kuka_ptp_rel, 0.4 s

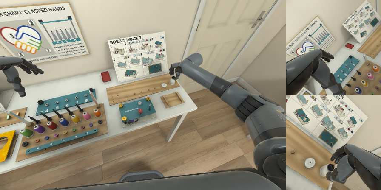R joints 45 47 -48 71 54 -46 17, 723 -280 76, 0 0 -100, 97 24 0, 38, tips 17 19 123, 26 73 125, 6 74 125, -13 40 66. L joints 3 58 22 131 59 -95 24, 480 400 324, 0 1 -100, -100 -1 0, 96, tips 17 13 122, 29 -106 123, 6 -107 125, -18 -107 121. Torso joints 704. Base. Head -5 52. Camera 125 -6 646, 61 -5 -79, -9 -100 0

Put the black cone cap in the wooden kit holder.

R: GRIP(24.0)
R: SET_thumb({thumb_x 0.0, thumb_y 2.3, thumb_z 0.0})
R: SET_index({index_x -0.6, index_y -6.6, index_z 0.1})
R: SET_middle({middle_x 0.0, middle_y -5.5, middle_z 0.0})
